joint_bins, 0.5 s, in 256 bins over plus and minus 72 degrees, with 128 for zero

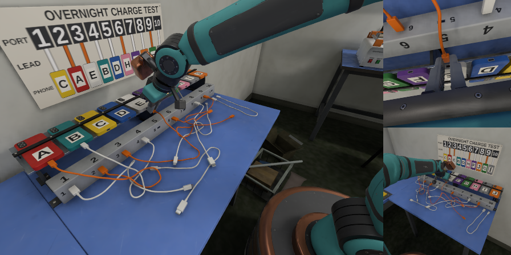R joints 22 0 115 -13 33 19, 688 -278 111, 46 -32 -83, 52 85 -4, 11. Camera 526 227 403, 4 -80 -59, -100 -4 -2

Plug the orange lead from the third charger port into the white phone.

129 128 129 128 120 131 0
